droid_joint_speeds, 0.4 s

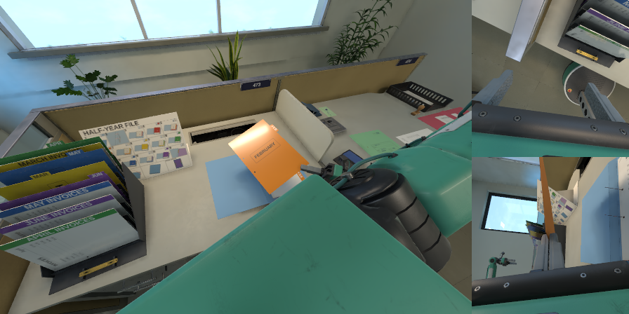R joints 29 106 -107 114 52 72 -109, 275 -483 200, 82 57 -4, 14 -28 -95, 0. L joints -13 110 19 101 110 -91 17, 481 537 434, 0 0 -100, 0 -100 0, 110. Torso joints 683. Base. Head -34 50. Camera 116 -43 720, 53 -36 -77, -56 -83 0

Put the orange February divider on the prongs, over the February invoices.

[-0.14, -0.18, -0.38, -0.30, 0.44, 0.51, 0.28, 1.00, 0.00, 0.00, 0.00, 0.00, 0.00, 0.00, 0.00, 0.00, 0.000, 0.000, 0.000, 0.000, 0.00, 0.00]
